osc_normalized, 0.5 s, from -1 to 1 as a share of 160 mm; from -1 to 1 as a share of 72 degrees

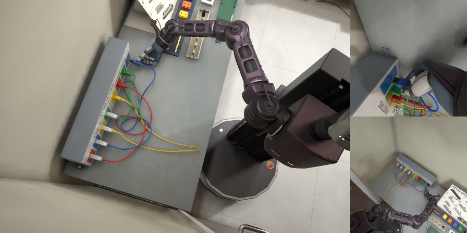R 93 -672 869, 97 -24 5, 6 3 -100, 8, tips 12 25 104, 13 53 105, 5 38 53, -9 36 47, -18 35 43. Base. Camera 474 -284 1915, -26 -11 -96, -59 80 6

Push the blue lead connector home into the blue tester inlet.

[0.007, -0.009, 0.001, 0.000, 0.000, 0.004, 1.00, 0.000, 0.000, 0.000, 0.000, 0.000, 0.000, 0.000, 0.000, 0.000, 0.000, 0.000, 0.000, 0.000, 0.000, 0.000, 0.000, 0.000, 0.000]
